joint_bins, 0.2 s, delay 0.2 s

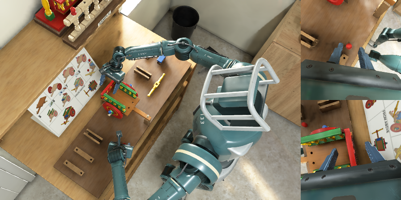R joints 82 4 -97 41 -63 62 -61, 604 39 159, 1 50 -86, 100 -1 1, 74. L joints 56 75 -84 119 -94 43 -33, 377 229 104, 18 -49 -86, -94 -34 0, 42. Torso joints 466. Base. Camera 140 535 1547, 16 -37 -92, -84 -54 7

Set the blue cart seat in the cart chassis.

135 141 126 149 126 122 146 171 128 128 128 128 127 128 129 98 128 128 128 128
